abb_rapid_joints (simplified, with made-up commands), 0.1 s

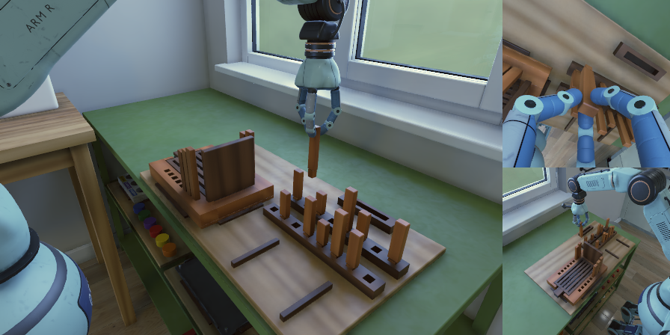R joints 2 36 70 -4 69 90, 575 -40 195, -7 -7 -100, 0 -100 7, 13, tips 0 -14 146, 13 7 146, -14 7 147. Torso joints 270. Base. Camera 72 -510 466, 51 72 -47, 81 -59 -2
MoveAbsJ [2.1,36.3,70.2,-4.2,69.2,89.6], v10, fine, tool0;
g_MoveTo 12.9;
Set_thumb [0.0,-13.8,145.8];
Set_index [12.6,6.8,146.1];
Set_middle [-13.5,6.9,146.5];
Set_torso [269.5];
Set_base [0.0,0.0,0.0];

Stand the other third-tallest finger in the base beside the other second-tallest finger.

MoveAbsJ [-3.7,37.5,66.8,-6.8,74.4,96.0], v300, fine, tool0;
g_MoveTo 0.0;
Set_thumb [0.0,-10.8,144.2];
Set_index [7.0,4.9,143.4];
Set_middle [-8.1,4.4,143.4];
Set_base [-0.1,0.0,0.0];
